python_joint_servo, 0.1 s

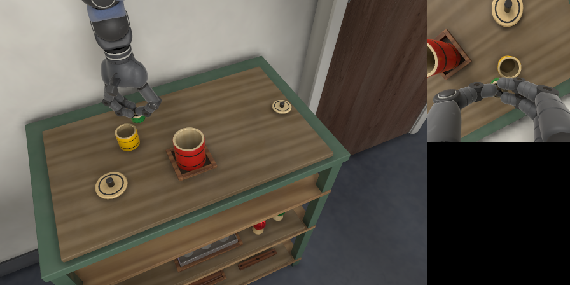R joints 93 28 -114 55 -73 15 123, 991 -366 112, 0 0 -100, 100 -8 0, 3, tips 0 -14 159, 15 7 159, -15 14 161. Torso joints 785. Base. Camera 667 235 746, 12 -64 -76, -99 -16 -2
arm.servo_j([1.630, 0.492, -1.993, 0.953, -1.271, 0.259, 2.144])
arm.gripper.move(0.003)
arm.move_thumb(0.000, -0.014, 0.159)
arm.move_index(0.015, 0.007, 0.159)
arm.move_middle(-0.015, 0.014, 0.161)
torso.move(0.785)
base.move(0.000, 0.000, 0.000)

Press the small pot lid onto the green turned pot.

arm.servo_j([1.627, 0.485, -1.992, 0.944, -1.271, 0.260, 2.144])
arm.gripper.move(0.000)
arm.move_thumb(0.000, -0.012, 0.157)
arm.move_index(0.015, 0.008, 0.158)
arm.move_middle(-0.015, 0.010, 0.159)
